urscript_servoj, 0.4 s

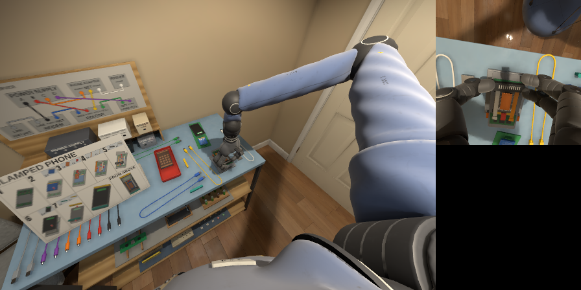R joints 103 43 -116 126 -70 -2 60, 595 -204 58, 0 1 -100, -35 94 1, 48, tips 0 -36 161, 15 32 162, -15 37 164. Torso joints 677. Base. Head -15 45. Camera 135 -26 695, 68 -17 -71, -25 -97 0
servoj([1.7971, 0.7498, -2.0318, 2.1988, -1.2221, -0.0431, 1.0448])
rq_move(175)
set_thumb([0.000, -0.036, 0.161])
set_index([0.015, 0.032, 0.162])
set_middle([-0.015, 0.037, 0.164])
set_torso([0.677])
set_base([0.000, 0.000, 0.0000])
set_head([-0.2536, 0.7882])

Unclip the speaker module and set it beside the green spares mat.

servoj([1.8125, 0.7543, -2.0214, 2.2058, -1.2345, -0.0248, 1.0494])
rq_move(200)
set_thumb([0.000, -0.032, 0.160])
set_middle([-0.015, 0.032, 0.161])
